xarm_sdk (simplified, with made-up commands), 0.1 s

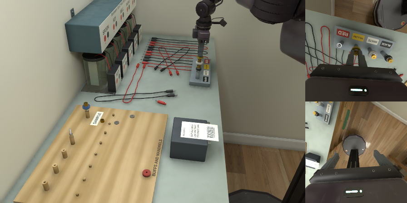R 300 -69 323, 0 0 -100, 0 -100 0, 110. L 576 98 92, 1 0 -100, -92 38 -1, 12. Base. Camera -436 731 635, 76 -30 -58, -36 -93 1
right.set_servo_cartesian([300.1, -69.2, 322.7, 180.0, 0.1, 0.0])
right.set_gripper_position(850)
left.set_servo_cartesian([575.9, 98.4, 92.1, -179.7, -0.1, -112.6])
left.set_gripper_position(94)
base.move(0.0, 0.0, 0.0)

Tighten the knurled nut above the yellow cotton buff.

right.set_servo_cartesian([299.9, -69.0, 322.5, 179.9, 0.1, 0.0])
left.set_servo_cartesian([575.4, 98.6, 91.3, -180.2, -0.2, -139.1])
left.set_gripper_position(0)
base.move(-0.1, 0.1, 0.0)
